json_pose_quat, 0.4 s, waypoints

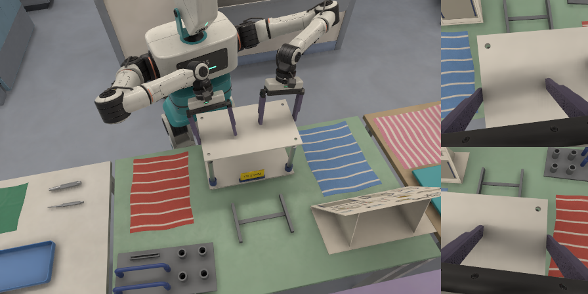R 365 -52 240, 43 2 -90, -26 -96 -14, 128. L 395 193 241, 22 -19 -96, -23 -96 14, 128. Base. Camera 1022 -284 1142, -55 20 -81, 41 91 -5
{"right": {"position": [0.365, -0.052, 0.240], "rotation": [0.042, -0.965, 0.143, -0.218], "gripper": 0.128}, "left": {"position": [0.395, 0.193, 0.241], "rotation": [0.085, 0.983, -0.105, 0.121], "gripper": 0.128}, "base": [0.000, 0.000, 0.000]}

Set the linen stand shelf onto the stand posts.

{"right": {"position": [0.366, -0.044, 0.238], "rotation": [0.053, -0.965, 0.138, -0.216]}, "left": {"position": [0.393, 0.184, 0.239], "rotation": [0.098, 0.982, -0.111, 0.119]}}
